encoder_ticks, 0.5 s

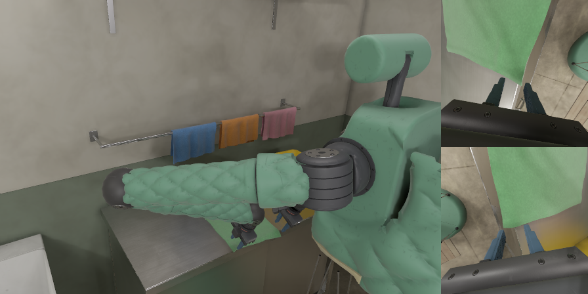R joints 63 43 -112 136 21 -88 22, 472 -117 52, 42 -5 -91, 90 -12 42, 40. L joints 79 39 -127 134 24 -73 18, 511 113 51, 42 -5 -91, -90 11 -42, 40. Torso joints 921. Base. Camera -270 881 948, 70 -59 -40, -64 -77 3
2760,2539,772,3601,2288,1046,2297,40,2950,2497,600,3571,2319,1219,2253,40,921,0,0,2048

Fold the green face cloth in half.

2715,2501,708,3569,2082,980,2353,40,2844,2510,603,3555,2076,1150,2292,40,921,0,0,2048
